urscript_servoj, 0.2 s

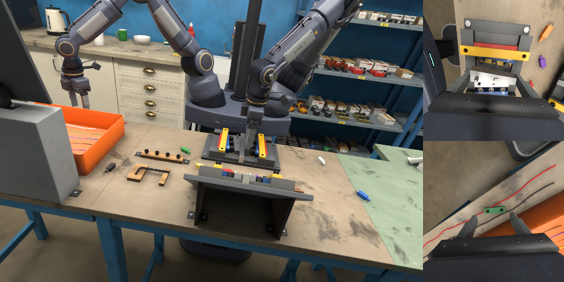R joints 39 27 -26 87 3 51 -35, 294 -610 59, 0 0 -100, 47 88 0, 74. L joints -19 33 14 119 -35 46 -30, 347 47 76, 0 0 -100, 100 1 0, 100. Torso joints 579. Base. Camera 1085 -26 487, -85 -6 -52, -14 99 10
servoj([0.6791, 0.4704, -0.4594, 1.5145, 0.0475, 0.8922, -0.6025]) # right
rq_move(84) # right
servoj([-0.3249, 0.5755, 0.2475, 2.0731, -0.6147, 0.8026, -0.5183]) # left
rq_move(24) # left
set_torso([0.579])
set_base([0.000, 0.000, 0.0000])

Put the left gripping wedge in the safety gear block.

servoj([-0.3153, 0.5773, 0.2481, 2.0804, -0.6191, 0.7874, -0.5290]) # left
rq_move(47) # left
set_base([0.000, 0.000, -0.0001])
